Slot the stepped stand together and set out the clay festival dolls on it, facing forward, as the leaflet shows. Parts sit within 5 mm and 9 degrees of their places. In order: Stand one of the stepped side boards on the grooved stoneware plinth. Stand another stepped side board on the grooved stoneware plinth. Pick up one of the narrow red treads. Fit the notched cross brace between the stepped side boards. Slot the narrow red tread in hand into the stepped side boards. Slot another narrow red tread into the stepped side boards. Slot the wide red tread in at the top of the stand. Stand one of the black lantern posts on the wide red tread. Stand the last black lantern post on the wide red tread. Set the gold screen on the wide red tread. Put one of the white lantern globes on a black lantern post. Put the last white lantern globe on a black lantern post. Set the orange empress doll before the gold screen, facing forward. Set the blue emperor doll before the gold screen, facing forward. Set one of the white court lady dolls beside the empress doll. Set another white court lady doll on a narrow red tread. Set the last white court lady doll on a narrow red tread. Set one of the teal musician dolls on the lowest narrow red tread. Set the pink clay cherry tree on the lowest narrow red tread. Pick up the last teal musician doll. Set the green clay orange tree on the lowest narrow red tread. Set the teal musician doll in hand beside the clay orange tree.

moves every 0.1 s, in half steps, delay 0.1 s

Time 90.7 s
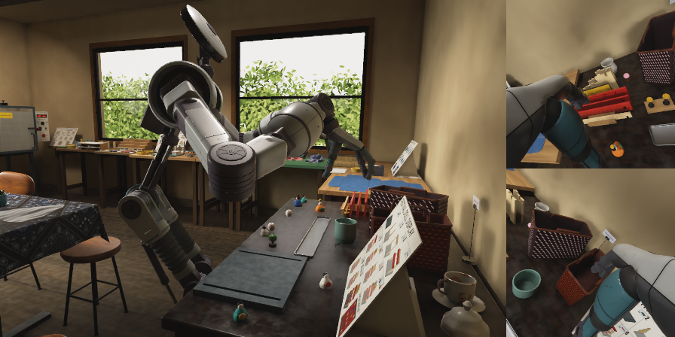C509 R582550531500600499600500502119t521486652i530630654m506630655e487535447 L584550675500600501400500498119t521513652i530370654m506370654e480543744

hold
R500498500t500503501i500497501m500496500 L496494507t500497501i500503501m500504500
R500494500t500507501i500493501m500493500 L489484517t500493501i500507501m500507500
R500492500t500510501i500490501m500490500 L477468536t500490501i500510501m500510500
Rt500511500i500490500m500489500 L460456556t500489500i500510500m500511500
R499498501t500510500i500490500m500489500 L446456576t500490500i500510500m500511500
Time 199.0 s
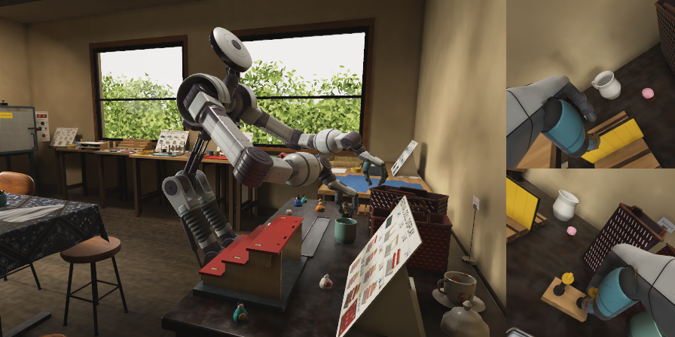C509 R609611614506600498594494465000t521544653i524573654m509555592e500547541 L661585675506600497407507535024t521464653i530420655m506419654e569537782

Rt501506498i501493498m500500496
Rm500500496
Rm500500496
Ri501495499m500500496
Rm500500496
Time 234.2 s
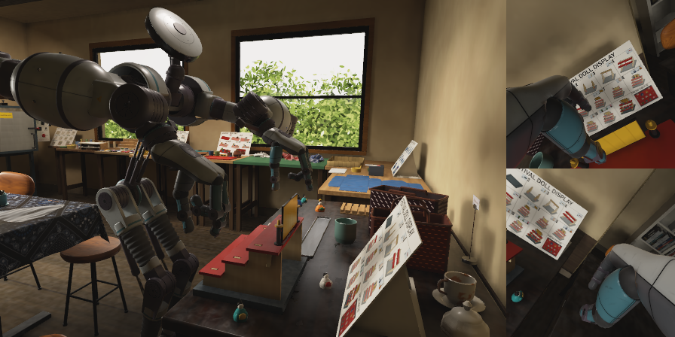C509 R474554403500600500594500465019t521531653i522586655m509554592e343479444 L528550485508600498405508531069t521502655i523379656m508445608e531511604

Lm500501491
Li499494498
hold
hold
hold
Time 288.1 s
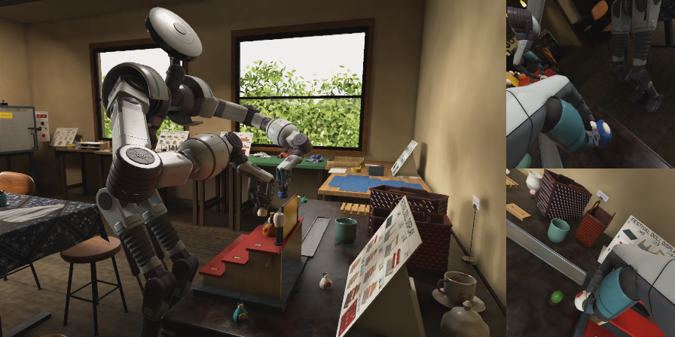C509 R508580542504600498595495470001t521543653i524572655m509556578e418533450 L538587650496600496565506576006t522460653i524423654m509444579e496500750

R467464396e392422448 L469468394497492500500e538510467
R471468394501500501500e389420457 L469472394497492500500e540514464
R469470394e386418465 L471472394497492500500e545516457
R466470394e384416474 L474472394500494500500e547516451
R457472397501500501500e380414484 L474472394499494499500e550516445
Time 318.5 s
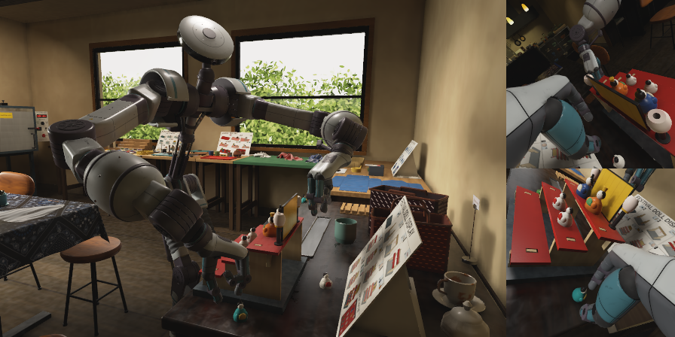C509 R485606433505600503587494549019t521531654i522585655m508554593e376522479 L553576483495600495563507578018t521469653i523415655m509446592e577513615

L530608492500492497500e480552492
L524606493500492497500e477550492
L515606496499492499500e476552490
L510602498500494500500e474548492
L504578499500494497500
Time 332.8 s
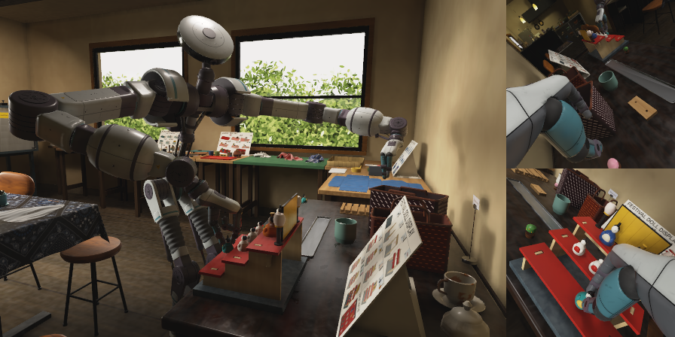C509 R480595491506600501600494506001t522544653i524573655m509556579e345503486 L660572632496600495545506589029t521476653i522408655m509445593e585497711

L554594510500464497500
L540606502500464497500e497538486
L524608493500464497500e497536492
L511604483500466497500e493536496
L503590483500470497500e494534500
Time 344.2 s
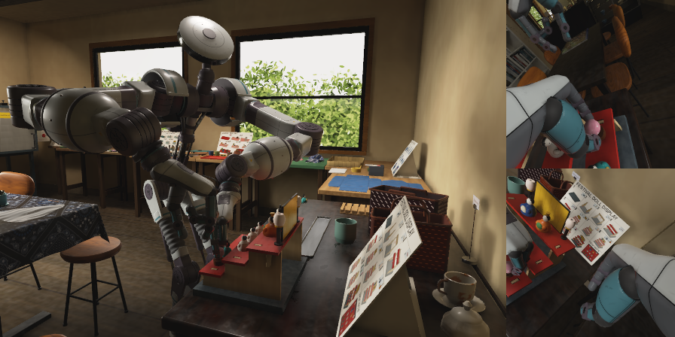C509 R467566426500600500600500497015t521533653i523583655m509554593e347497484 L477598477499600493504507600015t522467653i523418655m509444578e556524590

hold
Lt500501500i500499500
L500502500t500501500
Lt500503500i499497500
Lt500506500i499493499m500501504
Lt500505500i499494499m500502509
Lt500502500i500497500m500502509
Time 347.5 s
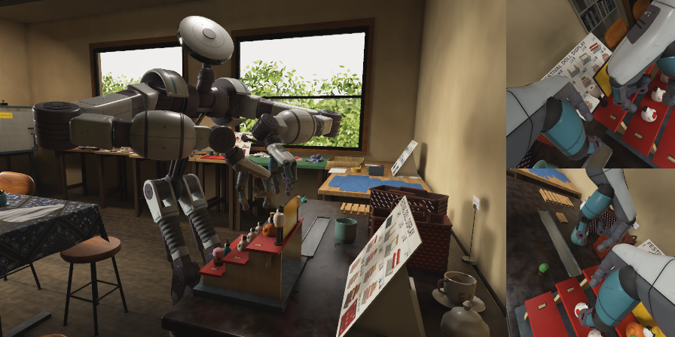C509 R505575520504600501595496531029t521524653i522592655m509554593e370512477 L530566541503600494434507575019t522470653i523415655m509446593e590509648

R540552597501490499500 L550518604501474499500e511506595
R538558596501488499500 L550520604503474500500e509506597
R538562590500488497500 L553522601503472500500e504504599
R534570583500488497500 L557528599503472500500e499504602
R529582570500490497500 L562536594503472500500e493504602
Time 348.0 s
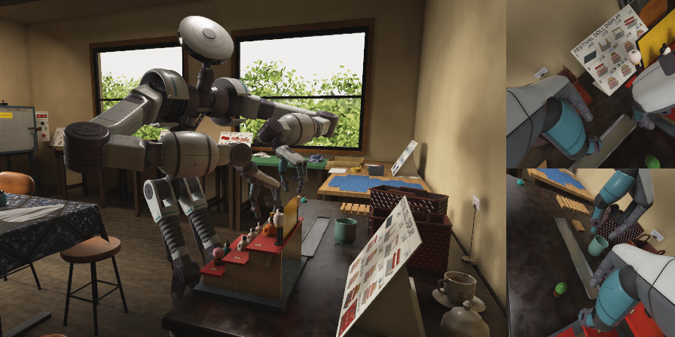C509 R515591544505600502591495541029t521524653i522592655m509554593e389528478 L543571568505600495418507557019t522470653i523415655m509446593e591510675

R524586556501490499500 L568540588503472500500e489502601
R515570537501492499500 L568540585501472499500e486498598
R506550520 L564542587501474499500e483496601
R503524508500498497500 L561540590501474499500e479494599
L557538594500474500500e473490597
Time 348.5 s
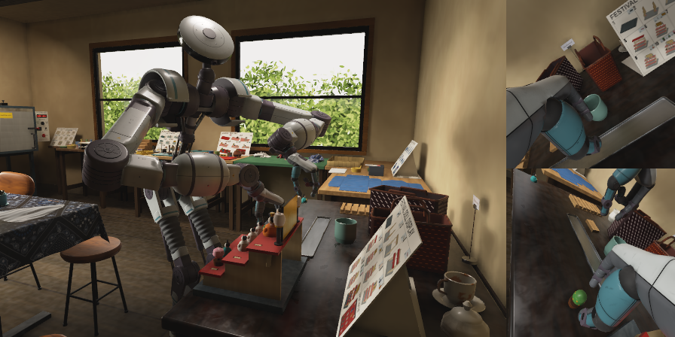C509 R518607553505600503589494546029t521524653i522592655m509554593e395538482 L559581591506600497407507536019t522470653i523415655m509446593e586509701

L554538597500476500500e469486598
L550536598501476499500e468484594
L546534603501476499500e463480590
L541530604500476500500e460472590
L536528607501476501500
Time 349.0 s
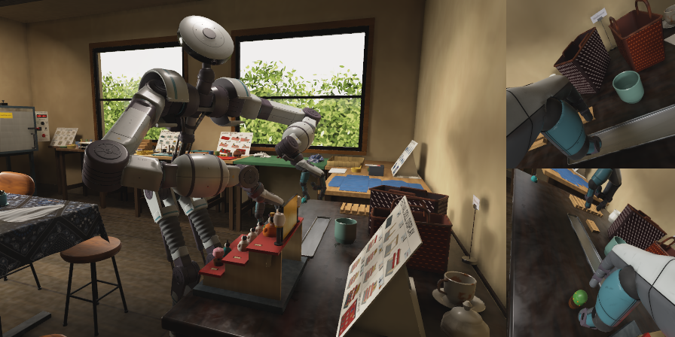C509 R518607553506600503588494546029t521524653i522592655m509554593e395538482 L572591617506600498401506515019t522470653i523415655m509446593e577504726

L531524608500476500500
L526524611501476499500
L523520611501478499500
L519518613500478500500
L513516613500476500500
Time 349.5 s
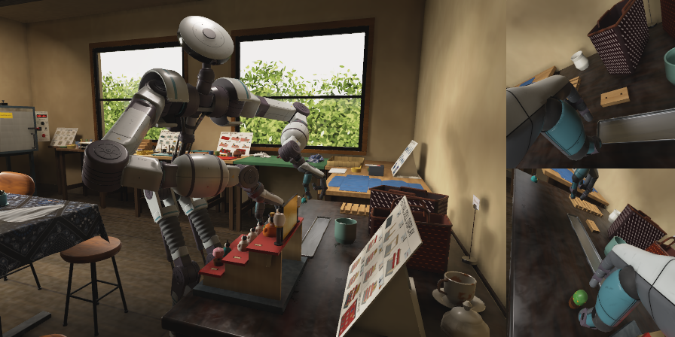C509 R518607553506600503588494546029t521524653i522592655m509554593e395538482 L578596646506600500400506494019t522470653i523415655m509446593e563495748

L509512614500474500500
L505510616501474501500
L499508616501474501500
L496504616501474499500e437454553
L495506615501474499500
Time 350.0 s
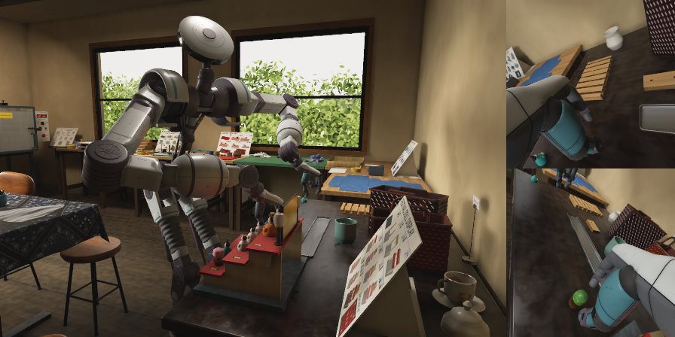C509 R518607553506600503588494546029t521524653i522592655m509554593e395538482 L578599677506600501404506471019t522470653i523415655m509446593e547482763

L495508615500472500500
L498514615501472501500
L503518615501474501500
L505522613501474501500e452468526
L502522613500474500500
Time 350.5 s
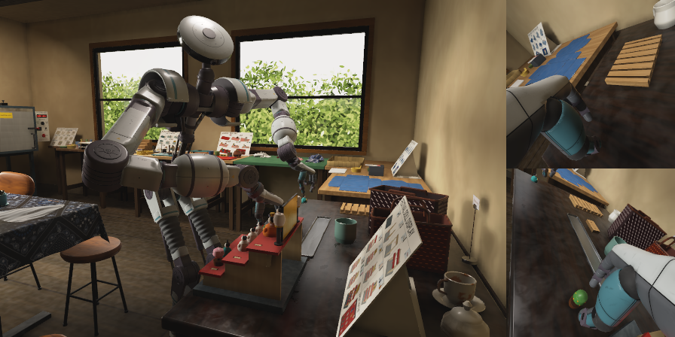C509 R518607553506600503588494546029t521524653i522592655m509554593e395538482 L577603709505600503415506447019t522470653i523415655m509446593e533471771

L493518610500474500500
R500500500 L488516605503476500500
L489510578503482500500
L491506550500488500500
L496502524500494500500
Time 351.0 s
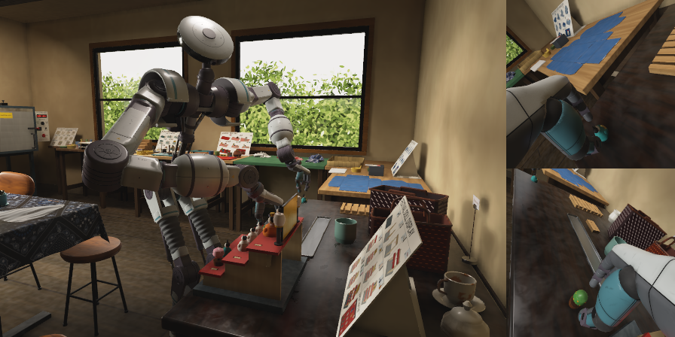C509 R518607553506600503588494546029t521524653i522592655m509554593e395538482 L575606729505600504425506434019t522470653i523415655m509446593e525465775

hold
hold
hold
R503506503500490500500 L507510501500496500500
R507512507500482500500t500502500i500497500 L513520504500492500500t500499500i500502500
R511524511500474500500 L517532505500490500500t500495500i501504500
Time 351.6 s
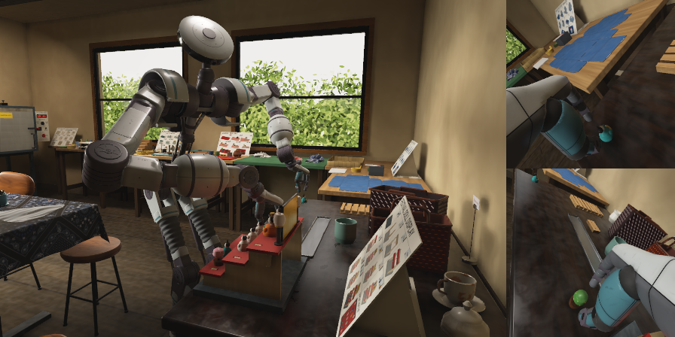C509 R518608553506600503586494550029t521524653i522592655m509554593e397537482 L575607731505600504427506432019t522470653i523415655m509446593e526466774

R511534511500470500500t501506499i501494499m500500498 L516540504500492500500
R509538508501478501500t500502500i500499500m500500501 L509540503501494501500t500499500i500501500
R504534501t500502500i500497500m499500500 L504532501t500497499i500505499m500500498e522526491
R499522501t500499501i500502501m500500501 L500518500t500499500i500501500m499500500
Ri500501500 Lt500498500i500502500m500500499
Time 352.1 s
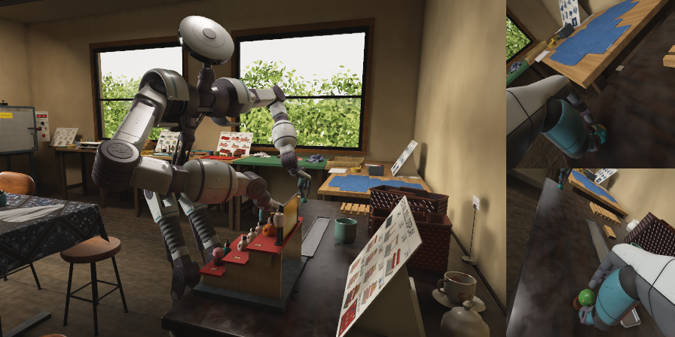C509 R520616555504600504577494564023t522527653i522587655m508554592e403538482 L578616731504600504430506428011t522464653i523421654m508446592e533472772

Lt500495499i501504499m500500497
Rt500502500i500496500 Lt500500501i500501500m500500501
Rt500501500i500499500 Lt499498501i500502501
R500502500t500505499i500496499m500500499 Lt500498501i500501501
Rt500502500i500498500m500500501 Lt500497499i500503499m501500500
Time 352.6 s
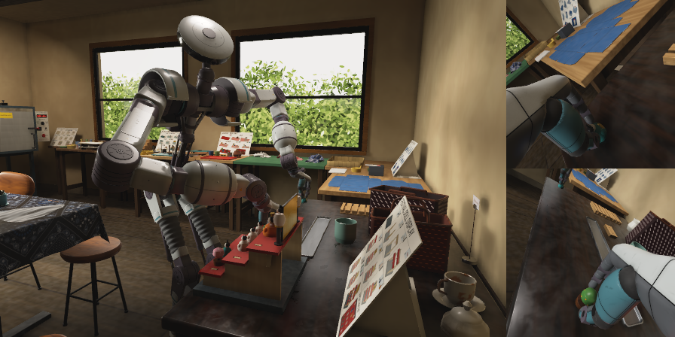C509 R520616555505600504577494564023t522528653i522587655m509554592e403538482 L578616731504600504430506428008t521463653i524422655m508446593e533472772

Rt500501500i500499500 Lt500498500i500501500m501500500
Rt500503500i500496500m500500499 L500502500m500500501
Rt500501500i500499500m499500500 Lm499500500
Rt500504500i501496500 Lt500496500i501504500
Rt500504500i501495500m500500501 Lt500499500i501506500
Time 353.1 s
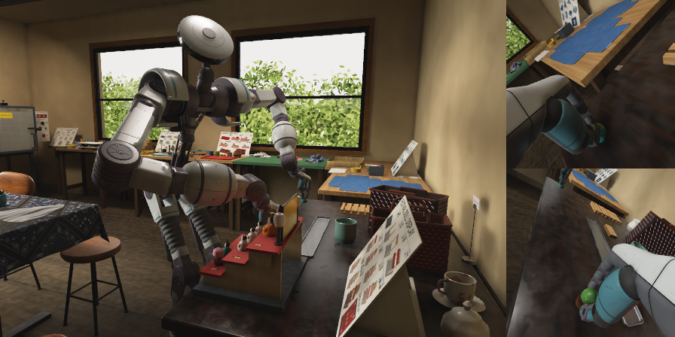C509 R520616555505600504577494564017t522531653i523583655m508554593e402538482 L578617731504600504430506428004t522459654i524424655m508446593e533473772

Rt499500500
Rt500502499i500498499 Lt500497499i500502499
Rt500506498i500495498m500500497 Lt500492498i500504498m500500498
Rt501509498i500495498m500499496 Lt501490498i501506498m501501496
Lt501492498
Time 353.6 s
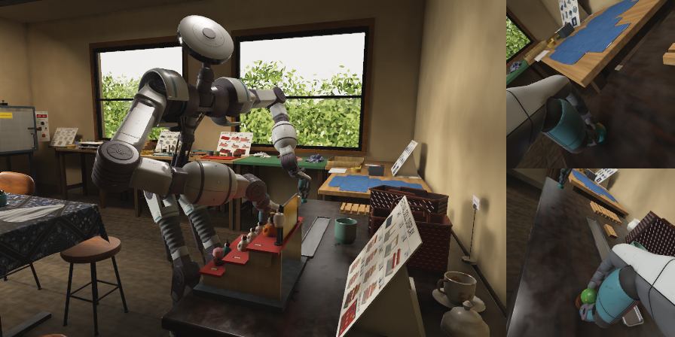C509 R520616555505600504577494563015t521533653i523581654m509554590e402538482 L578617731504600504430506428000t521457653i524427655m508446591e533473772

Rt501507499i501494499m500500496 Li501507498m500500496
Rm500500496 Lm500500496
Rm500500496 Lm500500496
R500498500m500500496 Lm500500496
R497490500
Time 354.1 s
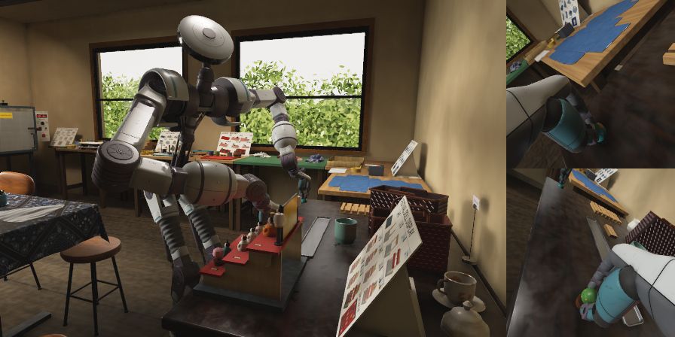C509 R520616555505600504577494564014t522533653i523582655m509554585e402538482 L578617732504600504430506428000t521457653i524427655m509446585e533473772

R490478499t501506499m500500496 Lm500500496
R467462499
R445450499m500501497 Lm500499497
R428442494
R423438487
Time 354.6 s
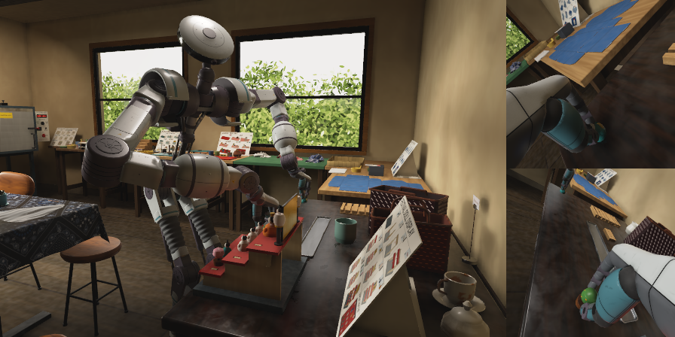C509 R510606554505600504577494563015t522533653i523582655m509555580e392532480 L578617731504600504430506428000t521457653i524427655m509445580e533473772

R423436476m500501499 Lm500499498
R426438467
R430440454
R437448442e417428500
R452464423
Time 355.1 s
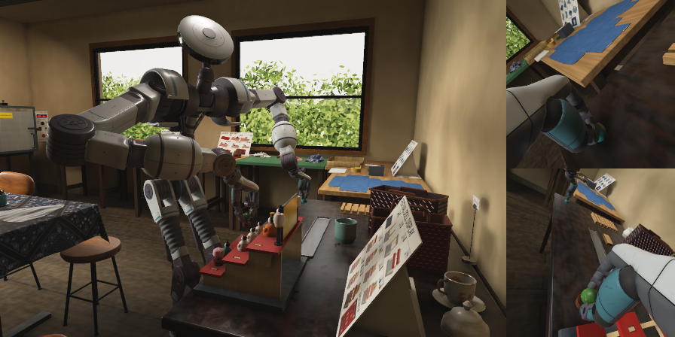C509 R492590544505600504577493563016t522533653i523582655m509556579e369516479 L578617732504600504430506428001t521457653i524427655m509444578e533473772

R470484410
R497512411
R520532422
R526536444
R521526467
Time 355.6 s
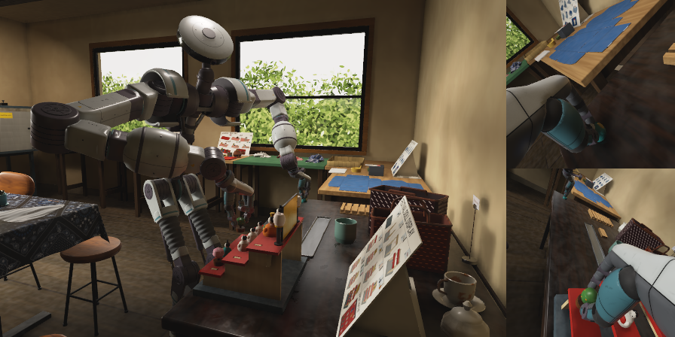C509 R492594524505600505577493564016t522533653i523582655m509556579e365512479 L578617731504600505430506428001t521457653i524427655m509444578e533473772

R510512487
hold
hold
R500500500
R501502499
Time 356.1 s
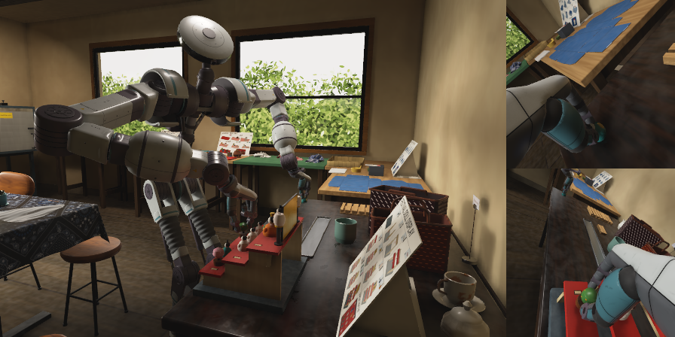C509 R492595523505600504577494564016t522533653i523582655m509556579e366513479 L578617732504600504430506428001t521457653i524427655m509444578e533473772

R503510500
R501518501
R500518500
R501512499t501505499i501495499
R500506500t500502500i500498500
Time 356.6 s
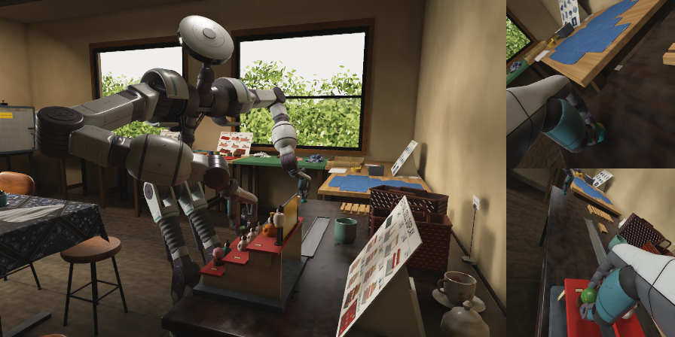C509 R493598523505600504577494563016t522533653i523582655m509556579e367514479 L578617731504600504430506428001t521457653i524427655m509444578e533473772

Rt500499500i500501500
hold
R500502500501500501500t500499500i500501500
Rt500499500i500501500
Rt500497500i499503500
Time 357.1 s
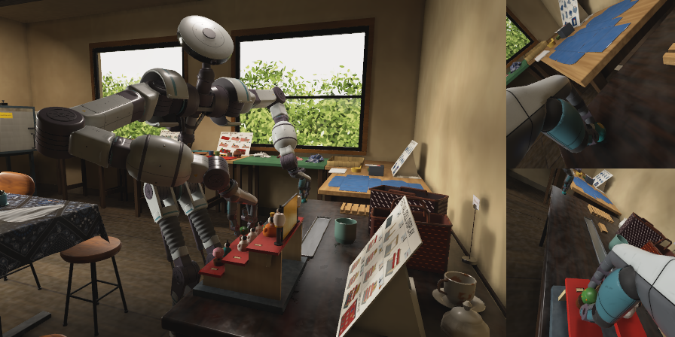C509 R493598523504600505577494563018t521531653i523583655m509556579e367515479 L578617732504600504430506428001t521457653i524427655m509444578e533473772

Rt500495500i499506500m500499504
Rt500496500i499505500m500500507
Rt500498500m500500507
Rm500500507
Rm500500503
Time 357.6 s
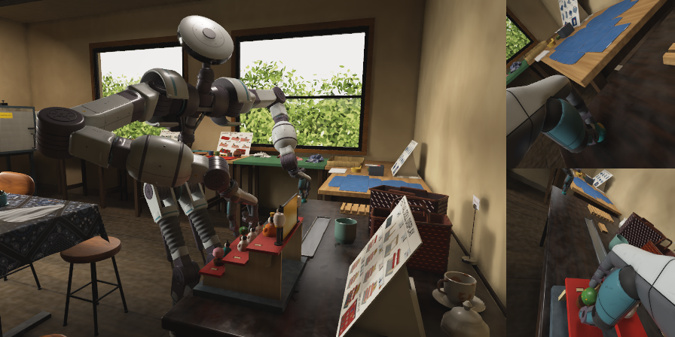C509 R493598523504600505577494563025t521527653i522589655m509555587e367515479 L578617732504600504430506428001t521457653i524427655m509444578e533473772

Rm500500503
Rm500500503
hold
R500496500t500499500i500501500m500500502 L500498500
R500484500t500497500i500503500m500500502e500488497 L501486496500504500500t503493498
R500468497t500499500i500501500e496480496 L506472491500508500500
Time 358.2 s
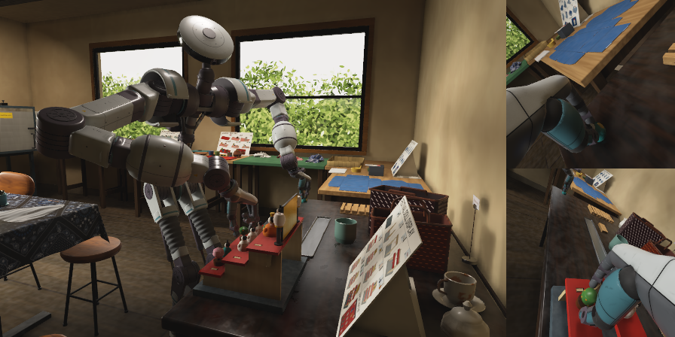C509 R493597523504600505577494563027t521526653i522591655m509555592e367514479 L578616731504600504430506429001t521457653i524427655m509444578e532472772

R493444485500504500500t500496500i499504500 L512456479500520500500
R483428469500510500500t500493500i499506500 L521444459499532499500
R474424450499516501500i499507500 L527440434499542499500
R466430434499520501500 L530446415500548500500
R462436421499520501500 L529456401500552500500
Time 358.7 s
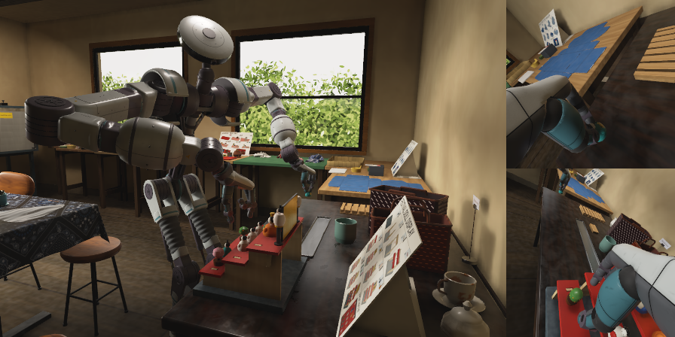C509 R487578511504600503584495554038t521519653i521598655m509555593e357504480 L585601716505600503410506457001t522457653i524427655m509444578e527465774

R459444416500520503500 L525466394499552499500
R459452413499522504500 L518474392499550499500
R456456410497522503500 L511478388497550500500
R455464409499522501500 L504480387497552500500e522518488
R453470407499522501500 L497482388497552500500e524520487
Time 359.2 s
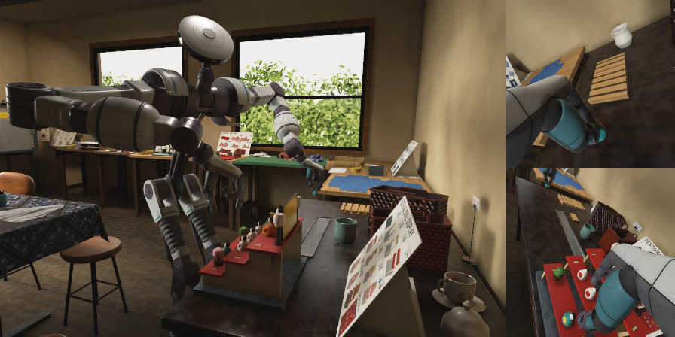C509 R476567488503600502593496536038t521518653i521598655m509555593e342494486 L588595687506600500400506502001t522457653i524427655m509444578e532467771

R453478405500522503500 L490484387499550499500t500493498e531520485
R452484403499520504500 L484484387500550500500e535522481
R453496402497520503500 L480486389499550501500
R453508405497522503500 L476486390497552500500
R456526413499522501500 L470486390497552500500
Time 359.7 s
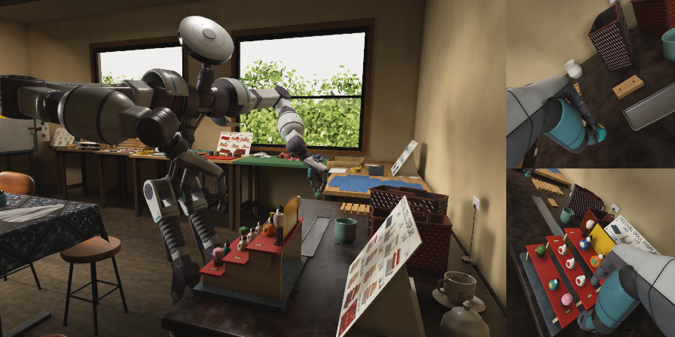C509 R464565463501600501598499518038t521518653i521598655m509555593e335490491 L584591658506600498411506546001t521457653i524427655m509444578e542473766

R462538424499520501500 L466486392499550501500
R472538442499514501500 L463488392499550501500
R482528464499510501500 L459486393499550501500
R493514485 L456486396499550501500
L452486398499552501500
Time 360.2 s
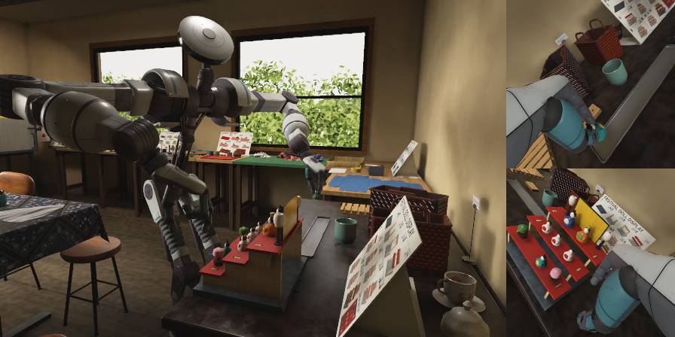C509 R458572452500600501600499508038t521518653i521598655m509555593e334490492 L575588633504600496437506577001t521457653i524427655m509444578e553483758

L450486399499552501500
R500500500499500501500 L447484399499550501500
R500502500 L445484399499550501500
L442484402499550501500e551550433
L440484403499550501500
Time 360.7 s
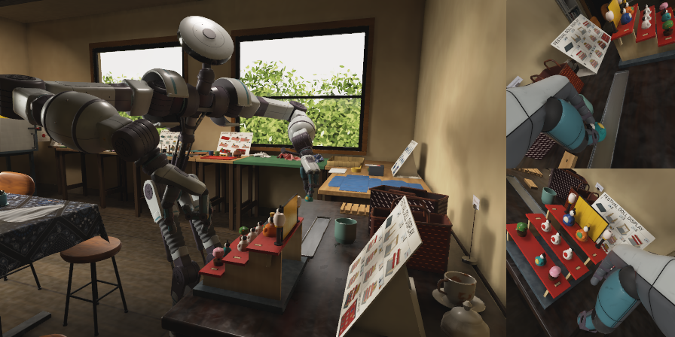C509 R458572452500600500600500508038t521518653i521598655m509555593e334490491 L561584607502600495478505597001t521457653i524427655m509444578e566497744

L440482403499552501500
L438486406499552501500
L436482408499550501500
L435482409500550500500e550534387
L432482409500550500500e547528376
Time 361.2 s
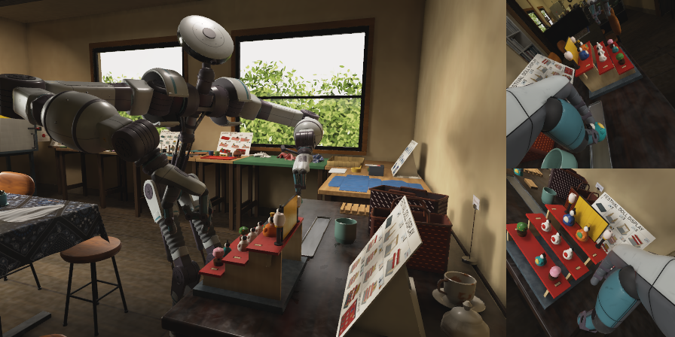C509 R458572452500600500600500508038t521518653i521598655m509555593e334490491 L545580582499600494524506597001t521457653i524427655m509444578e580509718

L433482408500550500500e542524371
L432482409501550501500e535524366
L431482411501550501500e527522360
L426484412500550500500e520520358
L426484412499542501500e509518361
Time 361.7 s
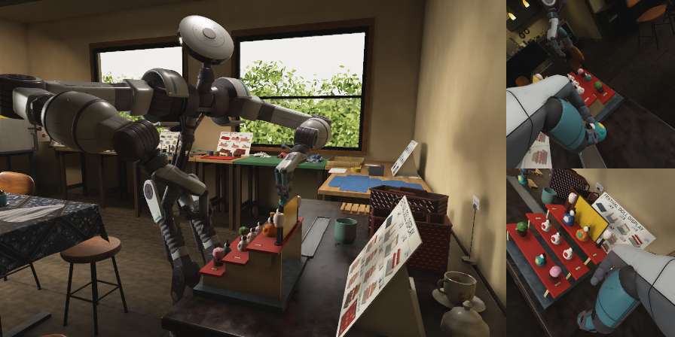C509 R458572452500600500600500508038t521518653i521598655m509555593e334490491 L528575558497600496564505577001t521457653i524427655m509444578e589515683

L428484413499530501500e501516367
L428486413500516500500e494514374
L425490416e488512380
R500498500 L424492415e481512387
L425498414e476512390
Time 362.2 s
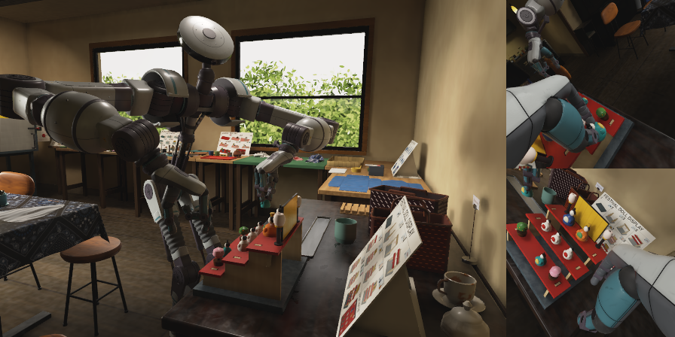C509 R458572452500600500600500508038t521518653i521598655m509555593e334490491 L509572535496600497575505566001t521457653i524427655m509444578e587518650

L426506415e470514393
L428518416e464520399
L434538422e459530410
L442560430e456538427
L460582450e460548453
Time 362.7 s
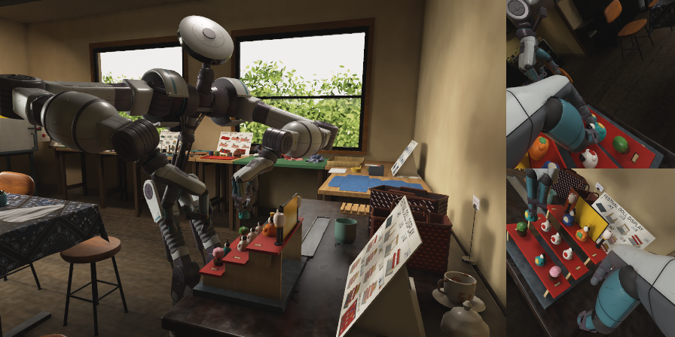C509 R458572452500600500600500508038t521518653i521598655m509555593e334490491 L491580514496600497575505566001t521457653i524427655m509444578e578524624

L475590468e467552476
L491578486e479544493
L497554494e489528503
L503526500
L501510501
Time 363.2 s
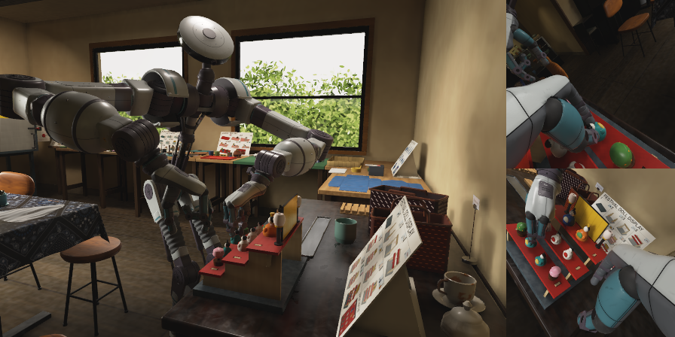C509 R458572452500600500600500508038t521518653i521598655m509555593e334490492 L488596509496600496574506567001t521457653i524427655m509444578e572533620

hold
hold
L500504500500496500500t502494499
L500508500501492501500
L501510501501492501500
L503510500501492501500
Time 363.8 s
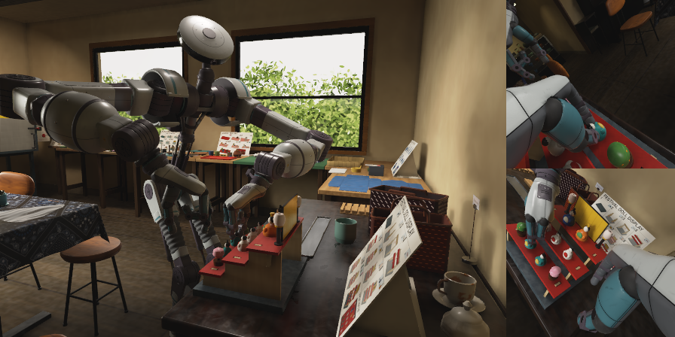C509 R458572452500600500600500508038t521518653i521598655m509555593e334490492 L488598509495600497571506570001t522457653i524427655m509444578e572534621

L500510500
L500508500t501495499i501505499
L500504500t500498500i500502500
Lt500501500i500499500
hold
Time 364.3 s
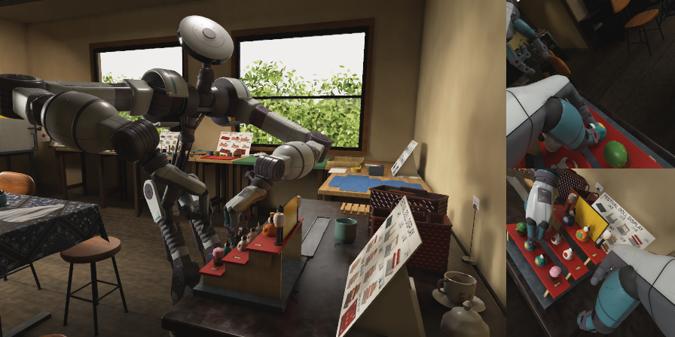C509 R458572452500600500600500508038t521518653i521598655m509555593e334490492 L488599509495600497570506571002t522457654i524427655m509444578e572535621

Lt500501500
Lt500501500i500499500
Lt500504500i499497500
Lt500506500i499494500m500502503
Lt500504500i499496500m500501505
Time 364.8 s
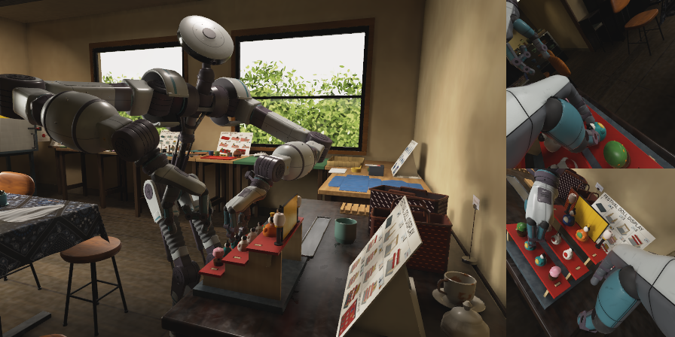C509 R458572452500600500600500508038t521518653i521598655m509555593e334490491 L488599509495600497570506571006t521461654i524424655m509444578e572535621

Lm500501510
hold
Lm500500504
Lm500500503
Lm500500503
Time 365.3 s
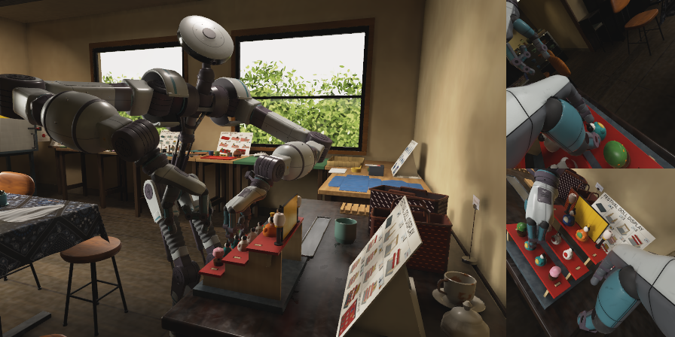C509 R458572452500600500600500508038t521518653i521598655m509555593e334490492 L488599509495600497570506571010t521464654i523421655m509446588e572535621

hold
Lm500500503
hold
L500498500
L500486500t500502500i500497500
L501468501t500500499i500499500
L500442508t500503500i500497500
